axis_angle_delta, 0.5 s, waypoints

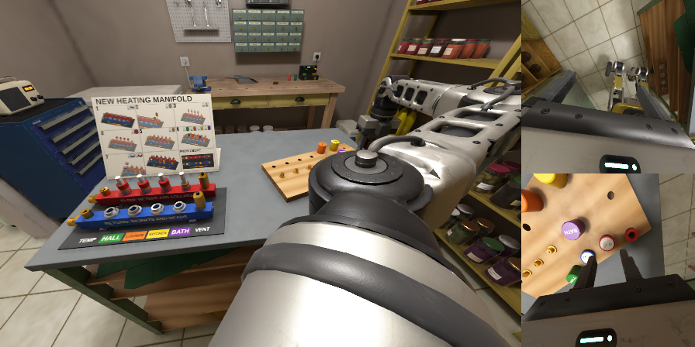R -1 -738 103, 0 0 -100, -89 -46 0, 42. L 305 264 318, 0 0 -100, 0 -100 0, 110. Base. Head -62 38. Camera 80 -76 428, 37 -69 -62, -88 -47 0

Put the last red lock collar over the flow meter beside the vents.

right position: -4.3 -3.7 -1.4; rotation: 0.01 0.08 1.00 0.6
base: 0.0 0.0 0.0
